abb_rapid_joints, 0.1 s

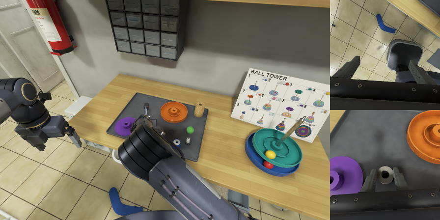R joints -61 77 -44 81 -4 12 50, 608 96 33, 67 1 -74, 1 -100 0, 36. L joints 7 -6 -4 105 -20 77 -2, 327 355 250, 0 0 -100, 9 -100 0, 110. Torso joints 495. Base. Head 0 45. Camera 53 2 691, 71 0 -71, 0 -100 0
T_ROB_R: MoveAbsJ [-60.7,76.8,-44.4,81.0,-4.2,11.8,50.1], vmax, fine, tool0;
T_ROB_R: g_MoveTo 35.5;
T_ROB_L: MoveAbsJ [7.4,-6.1,-4.4,105.4,-20.5,77.3,-2.4], vmax, fine, tool0;
T_ROB_L: g_MoveTo 110.0;
Set_torso [494.9];
Set_base [0.0,0.0,0.0];
Set_head [-0.2,44.9];

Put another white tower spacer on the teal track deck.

T_ROB_R: MoveAbsJ [-61.1,74.5,-44.3,81.5,-4.6,13.1,49.2], vmax, fine, tool0;
T_ROB_R: g_MoveTo 26.1;
Set_base [0.1,0.1,0.0];
Set_head [-0.1,44.9];
